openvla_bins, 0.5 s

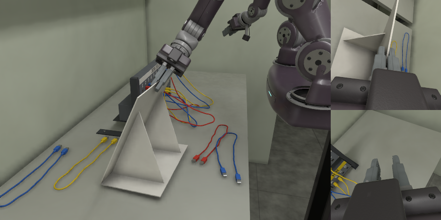R 318 -395 1350, -36 17 92, 90 -19 39, 27. L -28 -72 783, -53 81 -25, -84 -54 3, 7. Base. Camera 563, -1 -91 -41

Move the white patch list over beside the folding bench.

128 128 128 128 128 128 72 127 85 109 133 123 139 0 128 128 128
